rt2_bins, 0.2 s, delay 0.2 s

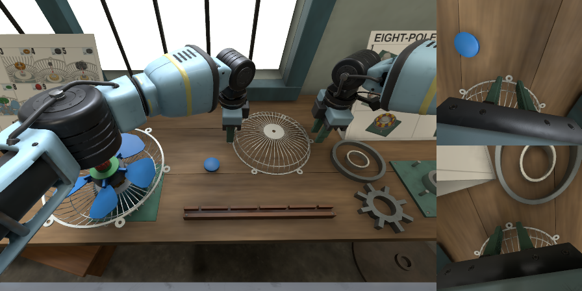R 593 -297 818, 0 0 -100, -100 1 0, 30. L 594 -35 818, -1 0 -100, 100 -2 -1, 30. Base. Head 0 52. Camera 203 0 1261, 62 0 -79, 0 -100 0

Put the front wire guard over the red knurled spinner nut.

0 128 128 121 128 128 128 186 128 128 121 128 128 129 185 128 128 128 128 128
